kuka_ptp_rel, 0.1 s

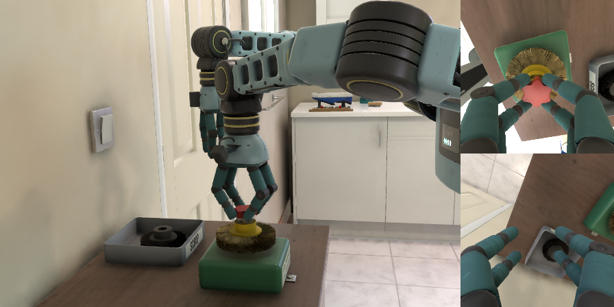R joints 120 55 -111 90 -73 94 114, 503 -306 188, 0 0 -100, -14 99 0, 45, tips 19 -31 131, 19 30 131, -19 31 131, -19 -30 130. L joints 109 -2 -107 71 -66 81 36, 471 -75 124, 1 0 -100, 85 -53 0, 14, tips 19 14 130, 19 -16 130, -19 -14 129, -19 13 130. Torso joints 763. Base. Camera 546 754 394, -6 -98 -20, -100 7 -4

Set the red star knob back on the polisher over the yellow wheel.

R: PTP_REL {A1 -0.02, A2 -0.04, A3 0.00, A4 -0.05, A5 0.00, A6 -0.01, A7 -0.01}
L: PTP_REL {A1 -0.82, A2 0.19, A3 1.04, A4 -0.06, A5 -1.10, A6 0.69, A7 -11.44}
L: GRIP(0.1)
